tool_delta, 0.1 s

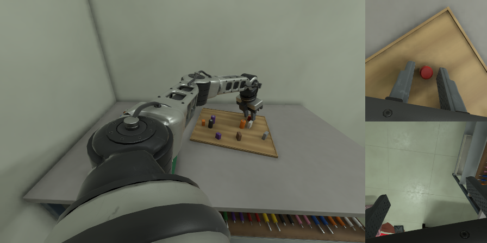R 358 33 -179, 0 100 0, -31 0 95, 110. L 341 376 617, 36 91 19, 45 0 -89, 33. Base. Head 72 33. Camera 407, 0 55 84, 100 0 0

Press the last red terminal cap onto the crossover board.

L500500500500500500467
